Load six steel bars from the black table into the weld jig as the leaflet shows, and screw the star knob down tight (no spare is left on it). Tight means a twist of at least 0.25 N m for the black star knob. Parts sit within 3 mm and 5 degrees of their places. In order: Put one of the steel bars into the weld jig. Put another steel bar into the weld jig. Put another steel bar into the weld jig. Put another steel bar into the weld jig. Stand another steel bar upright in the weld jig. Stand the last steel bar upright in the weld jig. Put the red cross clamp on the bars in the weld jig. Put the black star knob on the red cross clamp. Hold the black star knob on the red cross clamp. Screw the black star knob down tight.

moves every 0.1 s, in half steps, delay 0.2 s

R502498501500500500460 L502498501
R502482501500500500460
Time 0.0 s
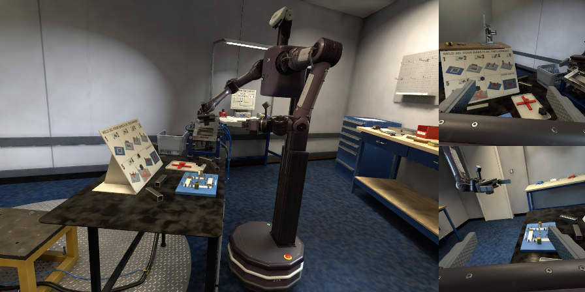C513 R490550616525507404404513476110e525495725 L520538530410507544544505590110e601460495

R500458502500500500460
R489436498502506501500
R470426493508514500460
R448434490516528500462
R436456490527542500500
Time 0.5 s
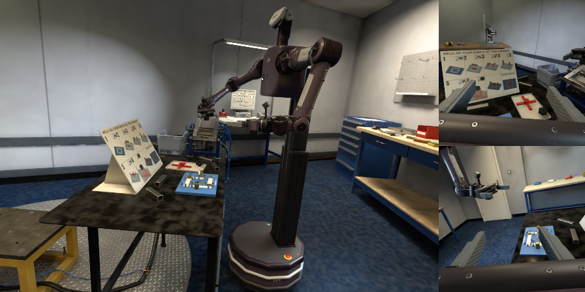C513 R488540615522509403403514479074e526492728 L520538529410507544544504590110e601460495

R440470500531550499500
R455476511531552499500
R477478526531554499500
R495476540531554501500 L503498503
R515472554531552501500
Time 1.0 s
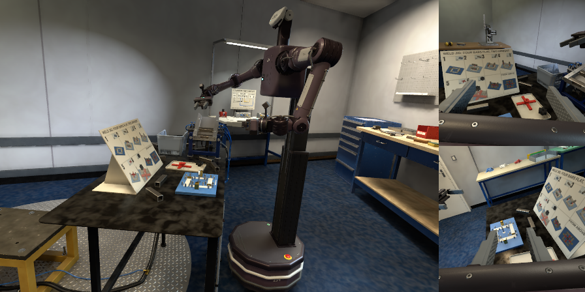C513 R473530615482534408404514524044e531484736 L520538529410507544544504590110e601460495

R534470566531550499500
R541470570527542500500
R538468565518530500500
R525476544510518500500
R508492519
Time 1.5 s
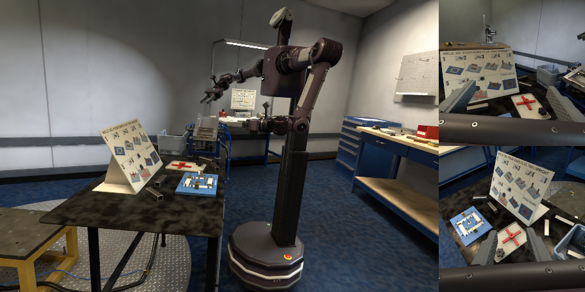C513 R480522631446555436424502565044e541475746 L520538530410507544544504590110e601460495

hold
hold
R502500501
hold
R505498503
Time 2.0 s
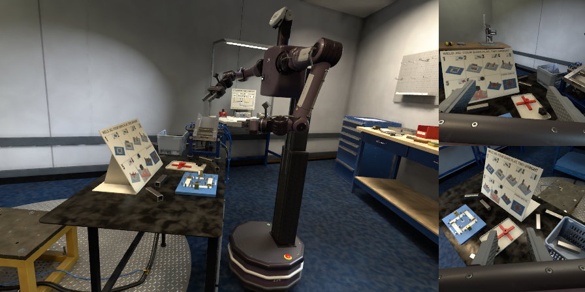C513 R481520634443557441428500569044e545472748 L520538530410507544544504590110e601460495

R505498505
R505498505
hold
R502498501
hold
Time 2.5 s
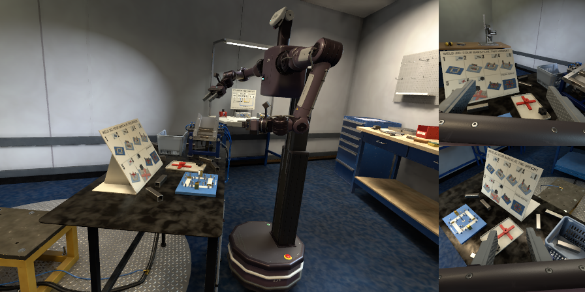C513 R482520635443557441428500569044e545471749 L520538530410507544544504590110e601460495

hold
B501500503
B502501510
B504502519
B506503527
B507504535
B509505544
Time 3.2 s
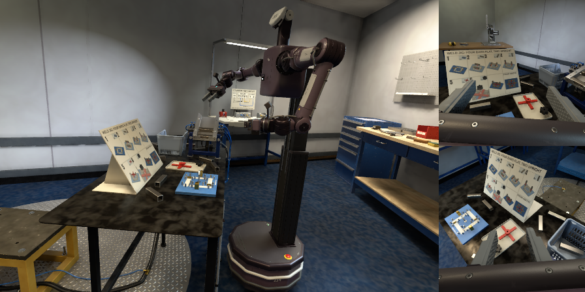C513 R481520631445557439426500567044e541471746 L522537527409507541541505591110e605460494

B511505551
B512506558
B513507564
B514507569
B515508572
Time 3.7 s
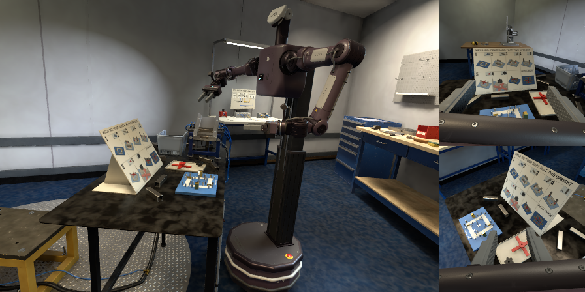C513 R478520606457557430415500553044e516471730 L536538511403507524525504597110e623460493

B515509576
B516509579
B516509581
B517509580
B517509580
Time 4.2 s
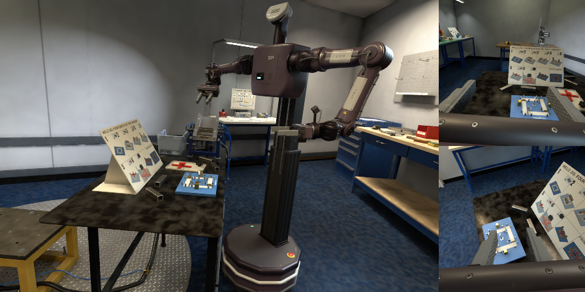C513 R481520566478557421404500527044e484471696 L565538491400507496496504600110e653460499

B516509579
B515508577
B515508572
B514507568
B513507564
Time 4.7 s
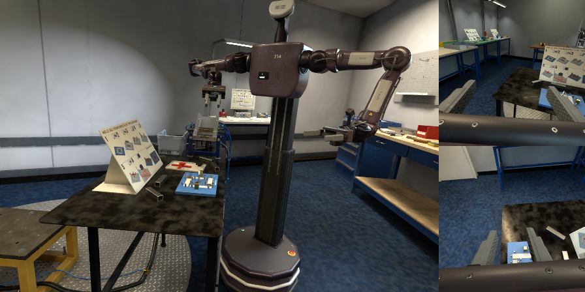C513 R498520526503557418400500497044e461471651 L600538480406507466467504594110e682460514

B512506557
B511505550
B509505543
B507504536
B505503527
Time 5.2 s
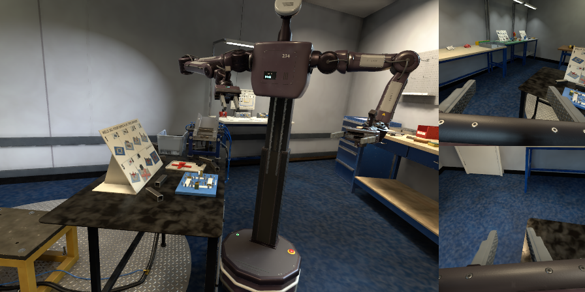C513 R518520500522557421404500474044e453471613 L628538479416507445446504584110e700460530

B504502519
B502501510
hold
hold
hold
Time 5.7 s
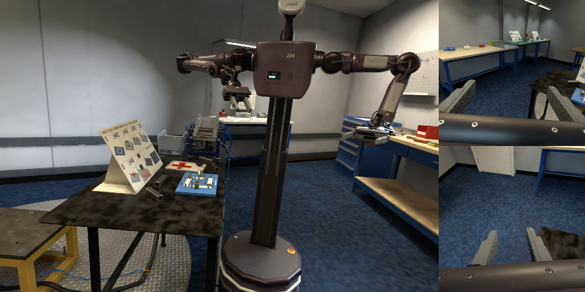C513 R529520491529557423406500465044e453471597 L640538480422507438438504578110e706460538

hold
hold
R500500502
R499506502e500508498 L499506502e500508500
R499518504e500520498 L499518504e500520500
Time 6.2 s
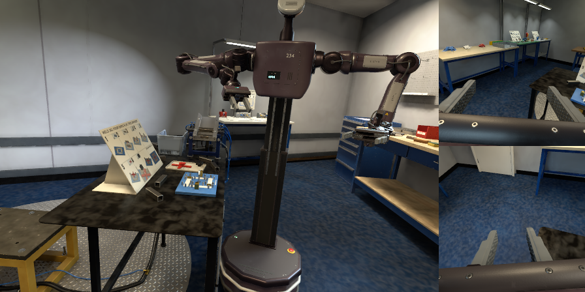C513 R528520491529557423406500465044e453471597 L639538480422507438438504578110e706460538

R499530504e500534498 L499530504e500532500
R499542502e500546498 L500542502e500544500
R499552502e502552500 L500552502e500554500
R500556502e502550500 L499556502e500558500
R500542502e500538498 L499542502e500544500
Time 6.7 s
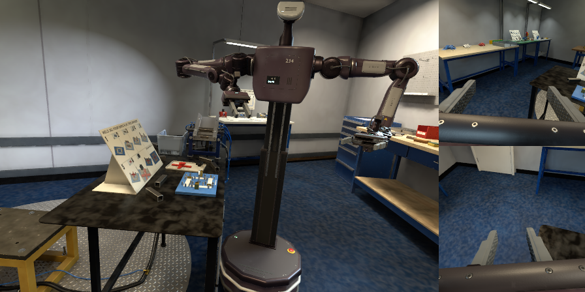C513 R528527491529557423406500465044e453478597 L639545480422507438438504578110e706467538

R499532502e500534498 L499530502e500534500
R499534504e500536498 L499532502e500534500
R499538502e500540498 L499536502e500538500
R499536502e500540498 L500536502e500538500
R499540502e500542498 L500540502e500542500
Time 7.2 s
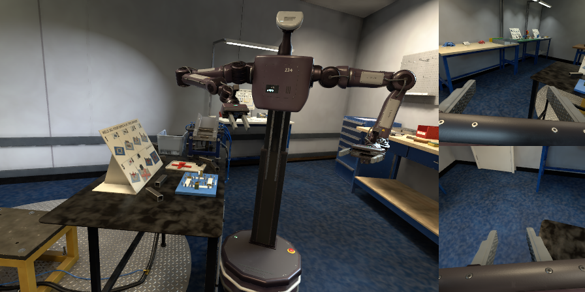C513 R528539491529557423406500465044e453489597 L639557480422507438438504578110e706479538

R499542502e500544498 L499542502e500544500
R499542502e500544498 L499540504e500542500
R499534502e500544498 L499534504e500536500
R499522502e500534498 L499524502e500526500
R501510504
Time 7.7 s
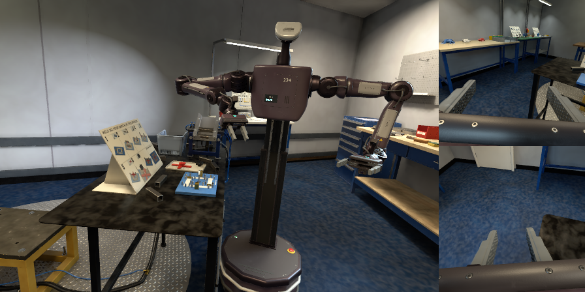C513 R528550491529557423406500465044e453501597 L639568480422507438438504578110e706491539

L500500502
hold
R499500502
hold
R497500503
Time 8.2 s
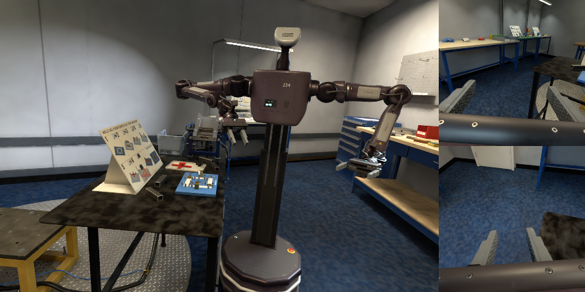C513 R528554491529557423406500465044e453505597 L639571480422507438438504578110e706494539

R480508511
R460520522500502500500
R438532535500504500500
R420542544500506500500
R406548547498512500500
R399550551498516500500
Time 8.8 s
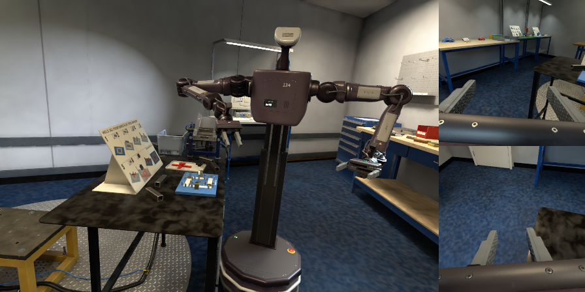C513 R520558495528558423406500466044e453501607 L639571480422507438438504578110e706494539

R397552551500520500500
R397552551500522498500
R397552549498522499500
R395552551498522500500
R395554551500524500500
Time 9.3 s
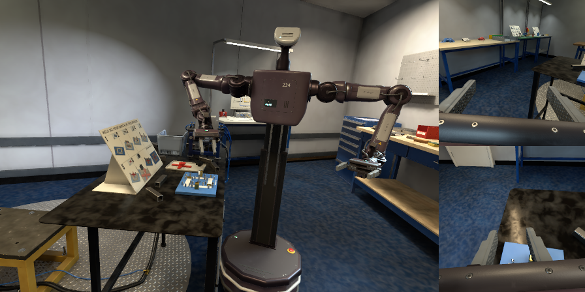C513 R493572508515557419402500481044e457490623 L639571480422507438438504578110e706494539

R397552551500524500500
R399552551500520500500
R399552553500518500500
R405548549498514500500
R414544545499510502500
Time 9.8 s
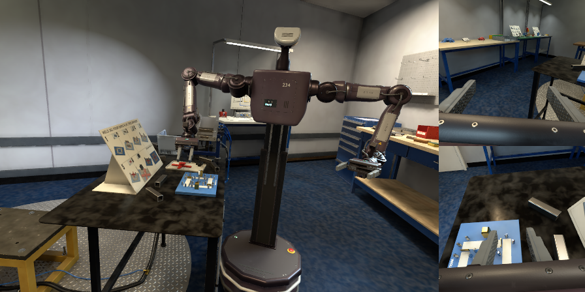C513 R464586522499557418400501502044e458487625 L639571480422507438438504578110e706494539

R433536536500506502500
R451526526
R473514517
hold
hold
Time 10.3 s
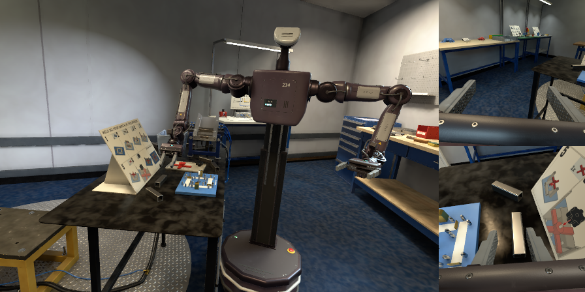C513 R443597533492556418400500510044e457490622 L639571480422507438438504578110e706494538

hold
hold
hold
R500500500
R500500498
hold
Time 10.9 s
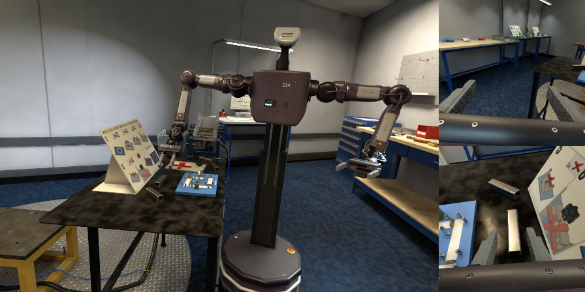C513 R442598533491556418401500510044e457491622 L639571480422507438438504578110e706494539

R502498500
hold
hold
R498510482
R495524460
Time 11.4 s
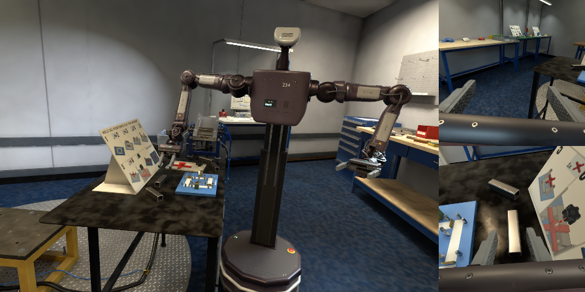C513 R442598533491556418401500510044e457491622 L639571480422507438438504578110e706494539

R495536444
R493542444
R495540462
R499536486
R502520501
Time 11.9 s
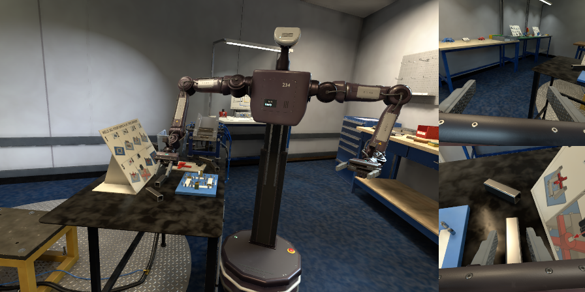C513 R440607520492556418400500510044e455500615 L639571480422507438438504578110e706494539

R503506503
hold
hold
R500498502500500500460
R500498502500500500460
R500498502500500500460
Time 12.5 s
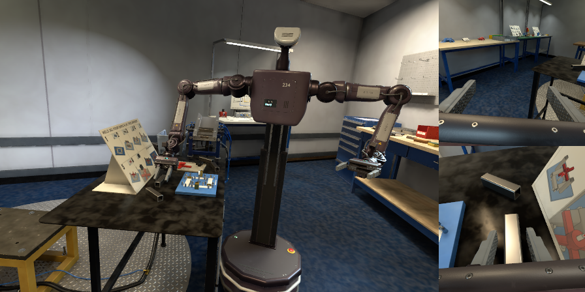C513 R440611520491556418401500510044e454505612 L639571480422507438438504578110e706494539

R500498502500500500461
hold
hold
R500494502
R500474502
R502446500
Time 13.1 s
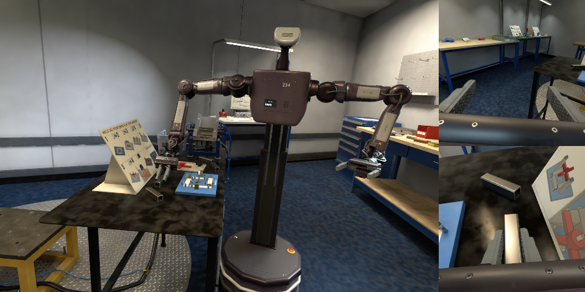C513 R440611520492556418401500510025e454505612 L639571480422507438438504578110e706494539

R513418501
R525398502
R551396506500498500500e522434559
R576406507498496499500e528448557
R598428508498496499500
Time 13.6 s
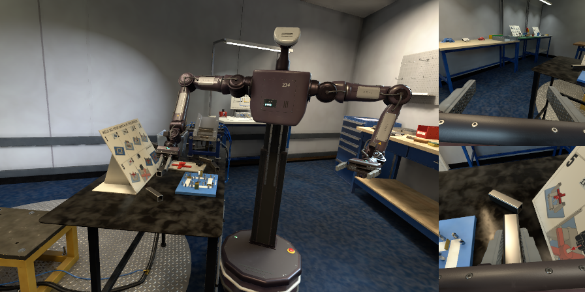C513 R443594520491557418401500511025e456493620 L639571480422507438438505578110e706494538

R616456512500494500500
R624480510
R624504510500496500500
R620528511500494498500
R612546513
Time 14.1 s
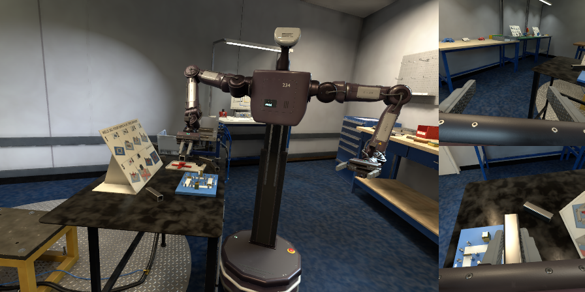C513 R470578522494556418400500507025e461483629 L639571480422507438438504578110e706494539

R591566511498496500500
R565578507
R534572504
R514556505
R503528503
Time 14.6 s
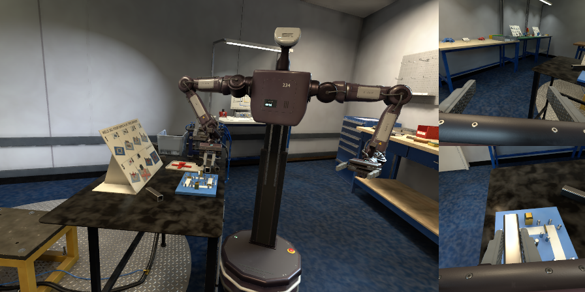C513 R497593524497556417400500503025e455502615 L639571480422507438438504578110e706494538

hold
R499498502
hold
hold
hold
hold
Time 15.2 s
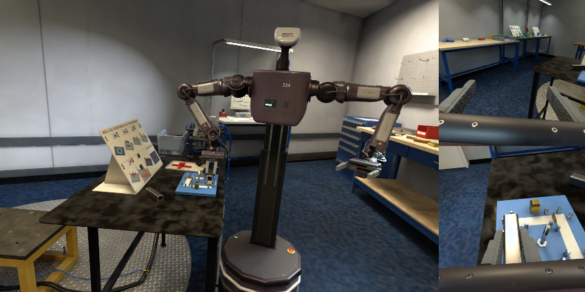C513 R499601525497556417400500503025e455509611 L639571480422507438438504578110e706494538

R499498502
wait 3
R500500502
R500504502
R500508502
R500510502
R500510502
R500510502
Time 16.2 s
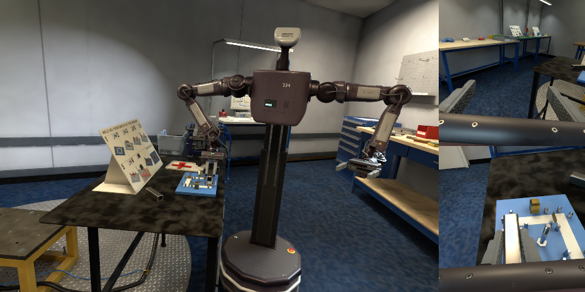C513 R498602525497556417400500503025e455510611 L639571480422507438438504578110e706494539

R500510502
R499510504
R500510502
R500510502e500506490
R500508502e498502492
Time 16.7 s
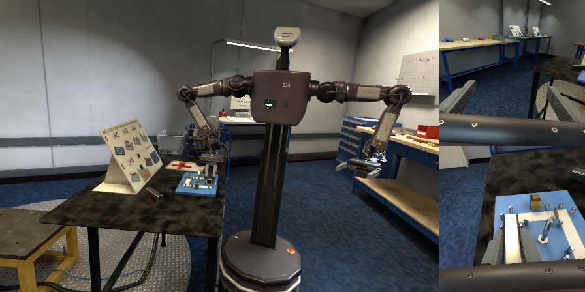C513 R498605525497556417400500503025e455512609 L639571480422507438438504578110e706494539

R499504502e499500494
R500502502500500500500
hold
hold
R499498502
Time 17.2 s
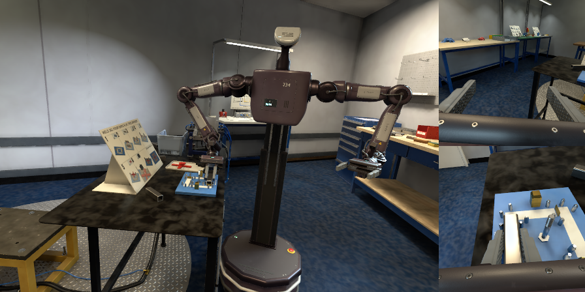C513 R498607525497556417400500503025e455513608 L639571480422507438438504578110e706494539

hold
hold
hold
R500500500500500500519
hold
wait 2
